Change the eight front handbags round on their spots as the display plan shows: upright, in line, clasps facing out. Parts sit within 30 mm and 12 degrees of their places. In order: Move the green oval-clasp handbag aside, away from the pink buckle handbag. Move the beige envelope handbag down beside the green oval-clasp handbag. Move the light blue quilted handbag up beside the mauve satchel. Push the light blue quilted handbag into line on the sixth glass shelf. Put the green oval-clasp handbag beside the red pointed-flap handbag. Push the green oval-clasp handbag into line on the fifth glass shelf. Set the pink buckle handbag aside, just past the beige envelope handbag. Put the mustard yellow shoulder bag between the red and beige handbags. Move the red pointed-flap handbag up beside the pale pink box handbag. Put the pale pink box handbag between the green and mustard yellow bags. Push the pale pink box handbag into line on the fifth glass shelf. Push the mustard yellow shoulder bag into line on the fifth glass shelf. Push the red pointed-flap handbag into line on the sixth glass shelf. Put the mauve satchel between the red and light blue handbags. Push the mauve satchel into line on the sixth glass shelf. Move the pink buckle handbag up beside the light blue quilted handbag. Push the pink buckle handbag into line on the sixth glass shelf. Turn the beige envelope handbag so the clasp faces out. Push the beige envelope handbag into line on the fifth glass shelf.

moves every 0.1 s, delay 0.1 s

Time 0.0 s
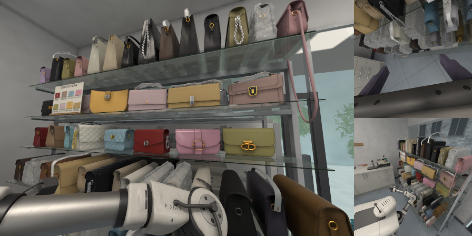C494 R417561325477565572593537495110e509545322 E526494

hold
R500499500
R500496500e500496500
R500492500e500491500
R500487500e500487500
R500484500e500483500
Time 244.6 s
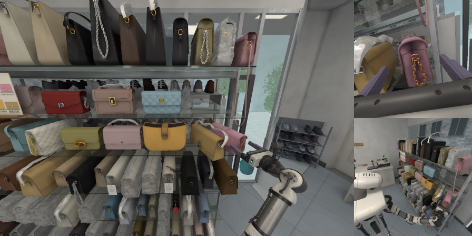C517 R578578397467492594594500533110e541645306 E500517

R481500518
R478500516
R480500516
R491500516
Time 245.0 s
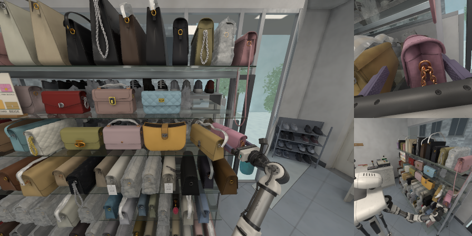C517 R570578405467492594594500533110e538646308 E500517

R501500517e498492509
R507500518
R508500517
R505500510
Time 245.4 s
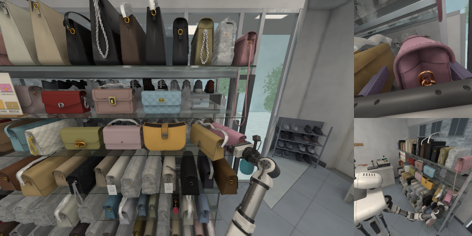C517 R571578412467492594594500533110e538642312 E500517

R502500504
hold
R500500501500500500460
R500500500500500500460
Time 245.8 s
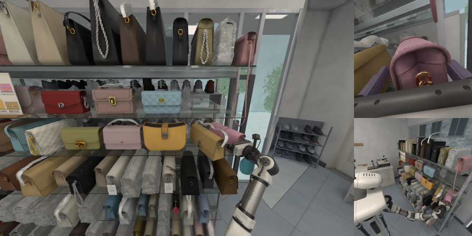C517 R572578414467492594594500533110e538641312 E500517

R500500500500500500460
R500500500500500500460
R500500500500500500460
R499500500500500500460
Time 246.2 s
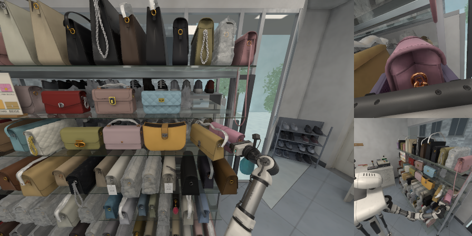C517 R572578414467492594594500533069e538641312 E500517

R499500500500500500490
R500500500500500500490
R500499500500500500490
R500491500
R500481500
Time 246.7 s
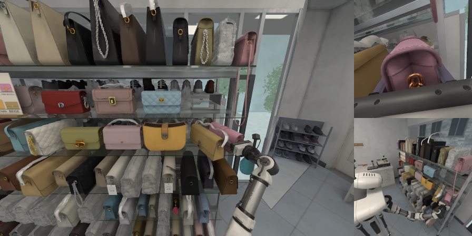C517 R571577414467492594594500533069e538640312 E500517

R500473499
R500474499
R500483499
hold
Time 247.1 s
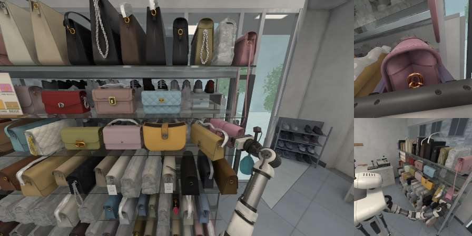C517 R571568414467493594594500533069e541635315 E500517

R500498500
hold
R501498497
R506498481
R511498464502500501500e503511489
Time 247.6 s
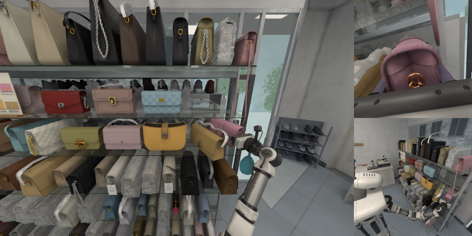C517 R572568411467493594594500533069e542636313 E500517

R515498455e504513487
R514499455e506512486
R514499455e508510486
R514499455
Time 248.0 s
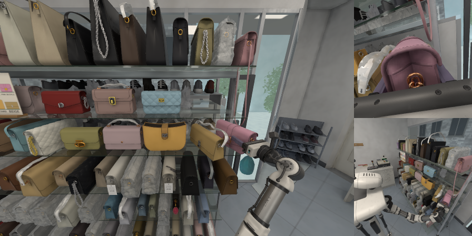C517 R578568393467492594594500533069e544641308 E500517

R515499454
R515499455
R514499455
R512499454501498500500e510503487
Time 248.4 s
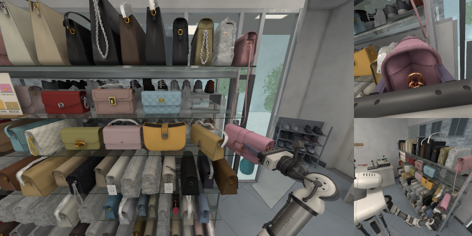C517 R584568374467492594594500533069e549644301 E500517

R506499452501493500500e511499489
R500498450501487500500
R494497451501483500500e520495482
R490493455501481500500e523496476
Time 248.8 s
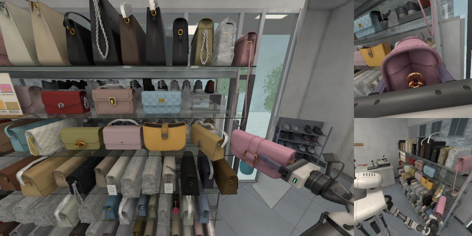C517 R585568354452492588588499548069e555643295 E500517

R482481463501482500500e525492476
R476469472501484501500e525486478
R471459485501487501500e521481488
R470454496501491501500
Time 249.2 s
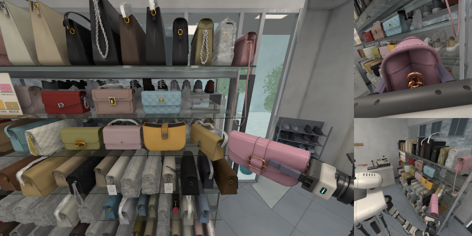C517 R578560343435492575576499565069e563640288 E500517

R469451503501493500500
R468451504501494500500
R469451504501494501500
R470452504500494501500
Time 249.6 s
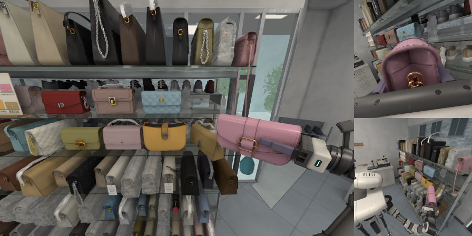C517 R563538343427492567568499574069e569625293 E500517

R470452506500494501500e503464519
R470453509501495501500e500464520
R475461519e497469519
R481471531e494475518
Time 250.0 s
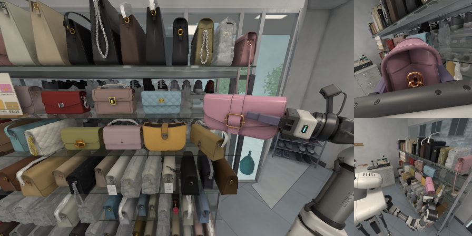C517 R552521346422492562562499578069e570613299 E500517

R488483540500503501500e492484516
R494492545500505501500e491491514
R498498547501506500500e491494513
R499499548501507500500e491495512
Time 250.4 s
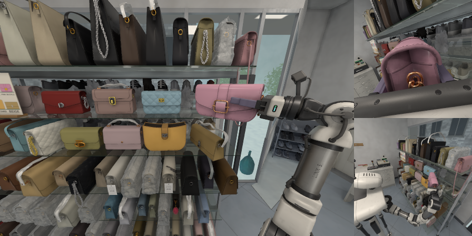C517 R547514363425492566566500575069e567605305 E500517

R499500548501507501500e490495513
R499500548500507501500e490494512
R498500547500506501500e490491513
R497500546501506501500e490492512
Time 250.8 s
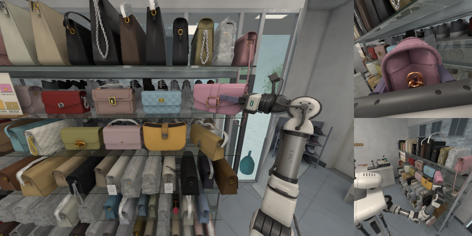C517 R546514386432492573573500568069e562601312 E500517

R493504541501504501500e488498512
R490508533501503500500e489501511
R493512519e492507507
R497515507
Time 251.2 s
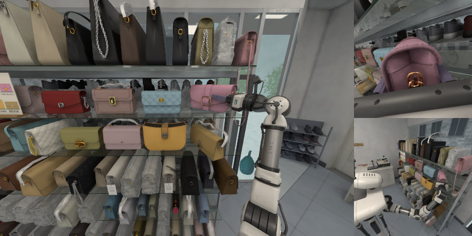C517 R543516399436492576576499565069e559600315 E500517

R500518500
R501517499
R500510500
hold
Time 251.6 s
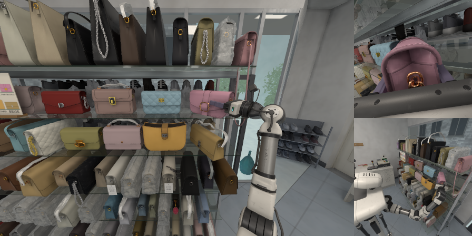C517 R543524400436491576576499565069e557607315 E500517

hold
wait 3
R501499499
R501499499499500501500
hold
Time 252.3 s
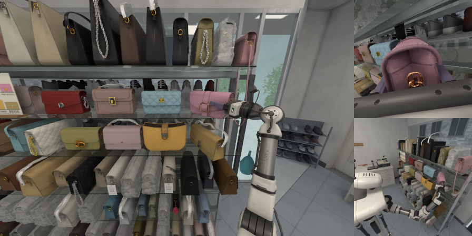C517 R543524400436491576576500565069e557608315 E500517

R500499499500500500500
hold
R500500500500500500528
hold
R500500500
hold
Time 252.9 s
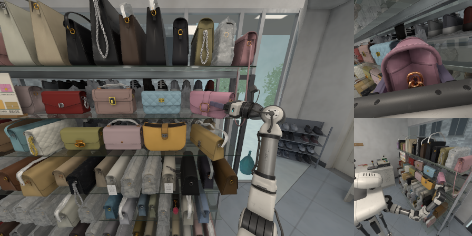C517 R543524400436491576576500565072e557608315 E500517

hold
hold
R502501498
R512501486
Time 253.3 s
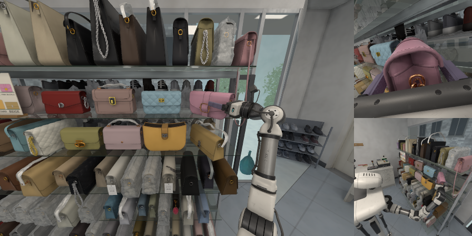C517 R543524400436491576576500565097e558608315 E500517

R523501473
R529500465
R526500464e513504485
R511501465499502499500e509509487
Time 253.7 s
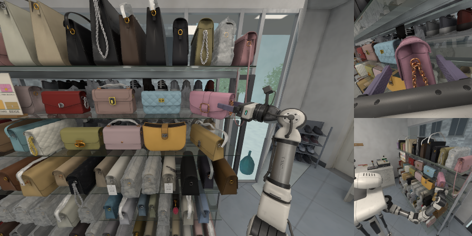C517 R553524387436491576577500564097e563610309 E500517

R493503466498505499500e506515488
R474504468497508498500e503519489
R462504471497510498500
R456504475497511498500
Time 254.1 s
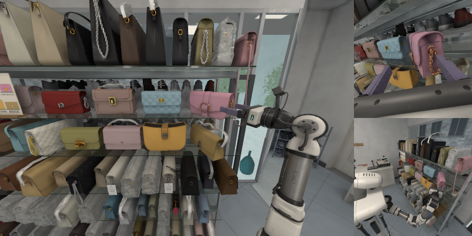C517 R547526375443495582582500557097e565615305 E500517

R457504482497511498500
R465502503498510499500
R475501524499509499500
R492501532500506500500e490497513
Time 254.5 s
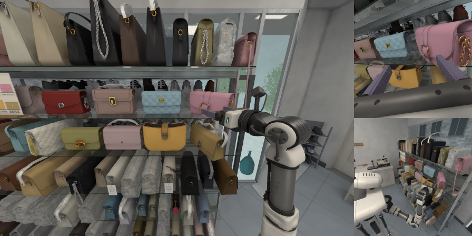C517 R532527372456499590590500544097e564618304 E500517

R508501527500503500500e493498509
R519500521
R522499518
R522500519
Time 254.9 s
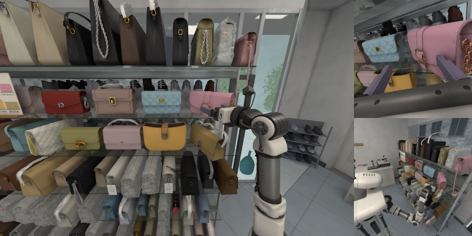C517 R536527383460499592592500540096e562616307 E500517

R522500521
R520500523
R518500524
R515500525
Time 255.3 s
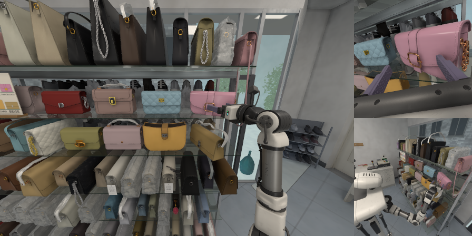C517 R544527393460499592592500540097e562614308 E500517

R513501526
R512501527
R510500527
R508500525
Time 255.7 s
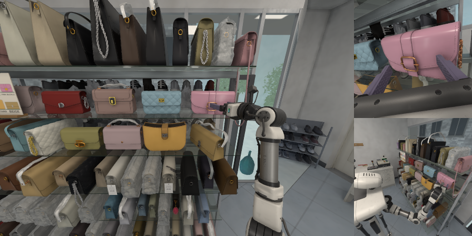C517 R549527402460499592592500540096e561611310 E500517

R506501517500500500513
R510501493e501501499
R516501469
R520499455
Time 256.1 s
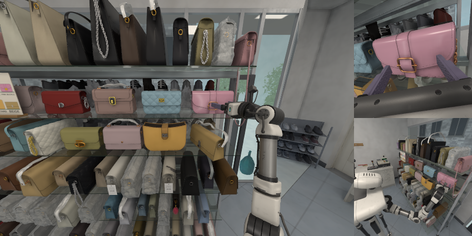C517 R554527402460499592592500540110e562610310 E500517

R519499453
R518500454
R517500458
R511500473
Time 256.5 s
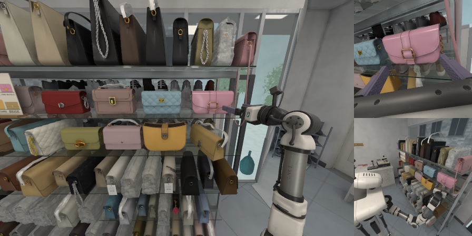C517 R562527383461499592592500539110e568613301 E500517

R504500490
hold
hold
R507503482e503504494
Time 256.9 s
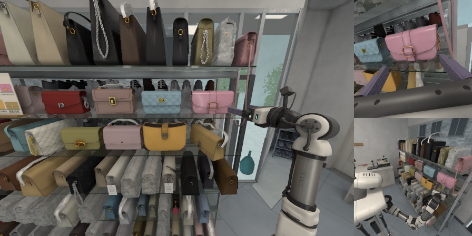C517 R563527381460499592592500540110e569613300 E500517

R512509466500500499500e505513486
R507524469e501526484
R496539484e492537488
R489548495499500500500
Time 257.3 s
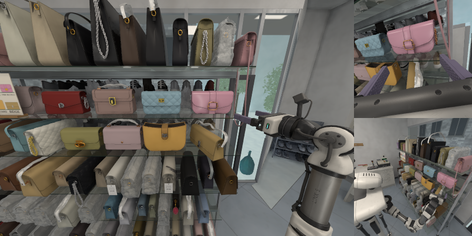C517 R565536370461499592592499539110e569624295 E500517

R487549499
R487549500
R487549500
R487549501
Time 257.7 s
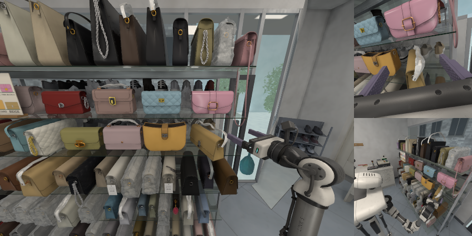C517 R561554370461499592592499539110e563638291 E500517

R487548501
R486547502
R486544507502501501500
R485532521506504502500
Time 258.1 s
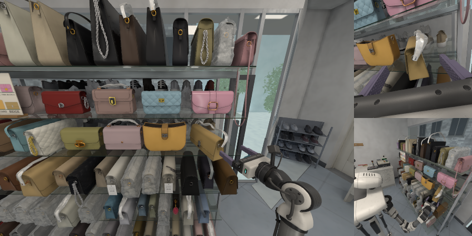C517 R554576371461498592592499539110e548657283 E500517

R485518531509506503500
R489507523506504502500
R496503509
hold
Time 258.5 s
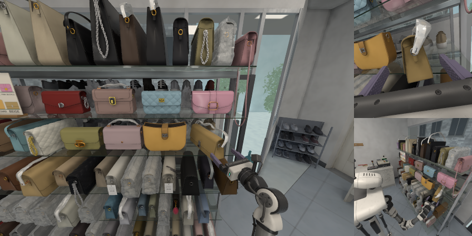C517 R550581379467489594594499533110e540663282 E500517

hold
R496500513
R492499526
R488499531501500501500
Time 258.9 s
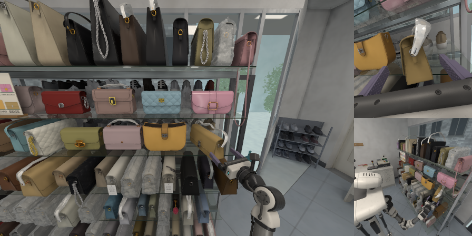C517 R548581385467489594594500534110e540662285 E500517

R487500528
R482501523500501500500
R477500518
R474500516
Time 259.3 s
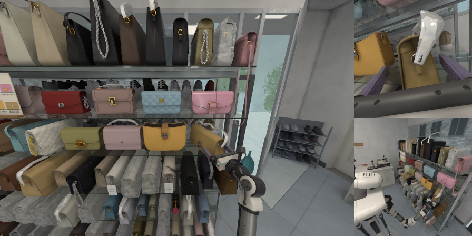C517 R541581395467489594594500533110e538661289 E500517

R476500516
R488500517
R500500518
R508500518e502493510
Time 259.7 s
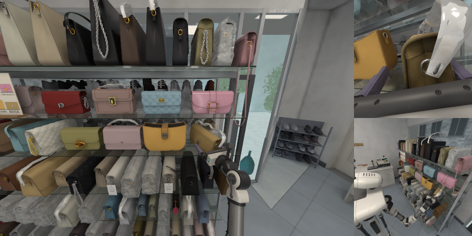C517 R536581402467489594594500533110e536659293 E500517

R509500516e502493510
R506500510
hold
hold
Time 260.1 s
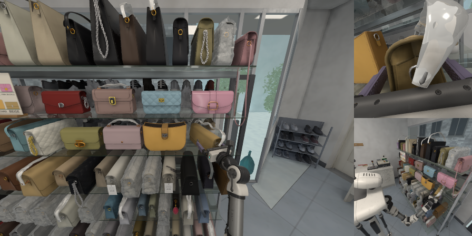C517 R538581406467489594594500533110e537657296 E500517

R500500500500500500460
R500500500500500500460
R500500500500500500460
R500500500500500500460
R500500500500500500460
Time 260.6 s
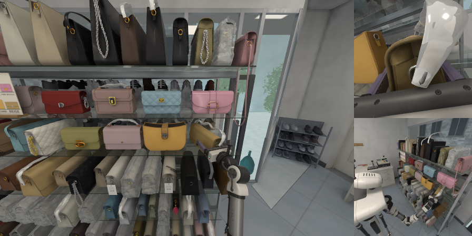C517 R538581406467489594594500533074e537657296 E500517

R500500500500500500460
R500500500500500500460
R499500500500500500490
R499499500500500500490
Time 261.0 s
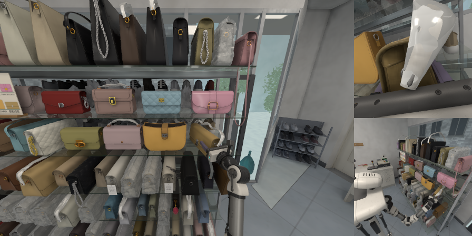C517 R538581406467488594594500533065e537657296 E500517

R499492500503500501490
R500483500505500502500
R501477499507500502500
R500479499506500502500
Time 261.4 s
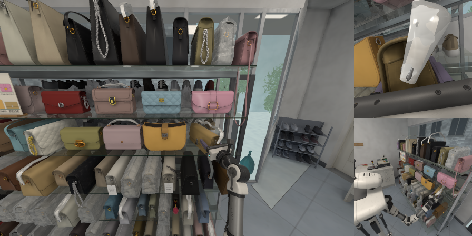C517 R538577406468484593594500533065e537657296 E500517

R500486499505500501500
hold
R500497500
hold
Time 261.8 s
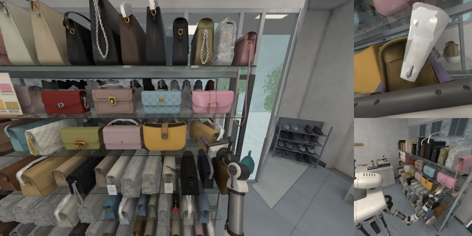C517 R538572406468480592594500533065e537655298 E500517

R500498500
hold
R500499499502500501500
hold
hold
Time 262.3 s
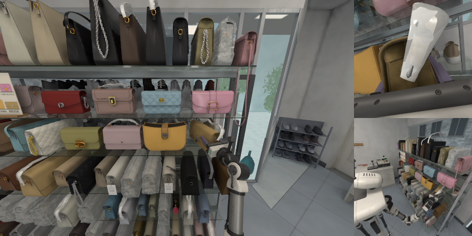C517 R538573406468479592594500533065e537656298 E500517

R506497482502500500500
R511496463503500501500
R512496451503498501500
R507497448503495501500
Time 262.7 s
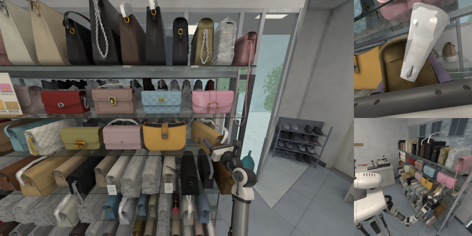C517 R541572396468478592594500533065e537658294 E500517

R502498446502491500500
R497498443502488500500
R495498441501486500500
R494499441501486501500
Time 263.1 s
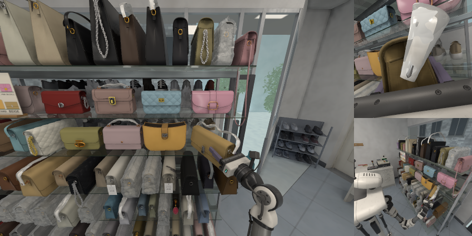C517 R541572373455477586589499546065e539662285 E500517

R494498441501486501500
R494499444502487500500
R496499464502491500500
R499499486
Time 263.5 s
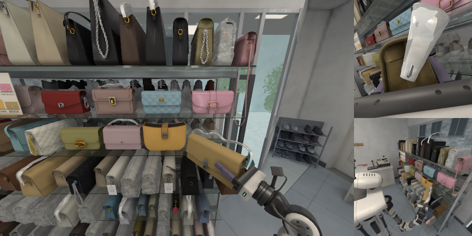C517 R539572349438477575578499563065e541665277 E500517

hold
R500499500
hold
B501494500
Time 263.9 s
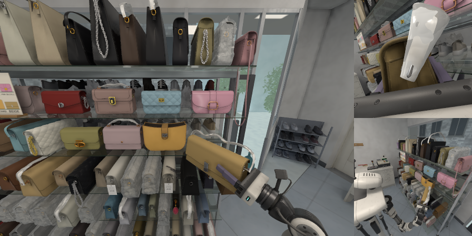C517 R539572349438477575577499564065e541665277 E500517

B502485501
B502476502
B503471502
B503471502
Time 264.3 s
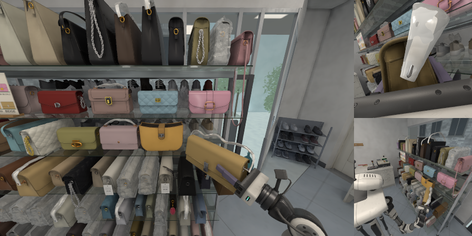C517 R539572349438477575577499564065e539665276 E500517

B502476502
B501486502
hold
hold
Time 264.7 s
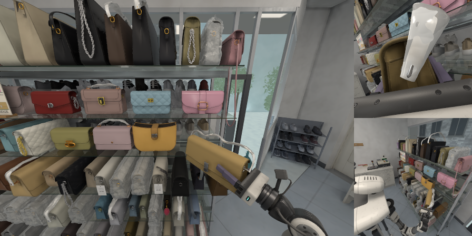C517 R539572349438477575577499564065e540665277 E500517

hold
hold
hold
hold
